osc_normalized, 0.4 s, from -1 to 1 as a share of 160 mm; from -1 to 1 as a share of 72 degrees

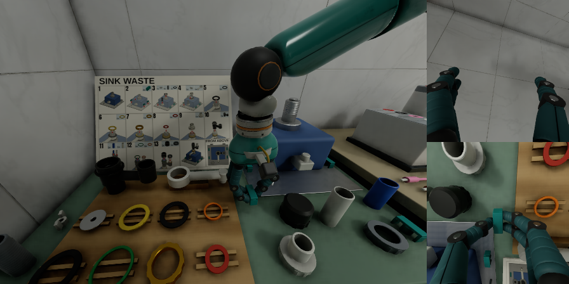R 347 -219 34, -6 -8 -99, 36 93 -10, 9, tips 0 -14 145, 12 12 146, -12 13 147. L 357 34 901, 91 40 -10, 0 -22 -97, 126, tips 0 75 145, 12 -74 147, -12 -74 147. Base. Head -27 29. Camera 186 -42 282, 78 -40 -48, -46 -89 0

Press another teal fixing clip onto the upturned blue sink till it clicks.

[-0.005, 0.003, -0.020, 0.006, -0.003, 0.000, 1.00, 0.000, 0.000, 0.000, 0.000, 0.000, 0.000, 0.000, 0.000, 0.000, 0.000, 0.000, 0.000, 0.000, 0.000, 0.000, -1.00, 0.000, 0.000, 0.000, 0.000, 0.000, 0.000, 0.000, 0.000, 0.000, 0.000, 0.000, 0.000, 0.000, 0.000]
